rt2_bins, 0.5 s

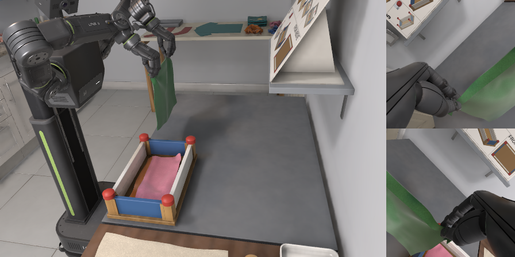R 454 -103 324, 0 0 -100, 100 9 0, 0, tips 13 33 104, 19 43 106, 2 40 105, -10 38 102, -23 40 92. L 451 90 328, 0 0 -100, -100 3 0, 0, tips 12 -31 105, 18 -42 105, 2 -42 106, -11 -39 103, -23 -39 92. Base. Camera 843 -1070 713, -22 82 -52, 97 22 -7

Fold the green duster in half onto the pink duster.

0 128 127 128 128 128 128 255 128 128 128 128 128 128 128 128 128 128 128 128 128 128 128 128 127 128 128 128 128 255 128 128 128 128 128 128 128 128 128 128 128 128 128 128 128 121 9 128
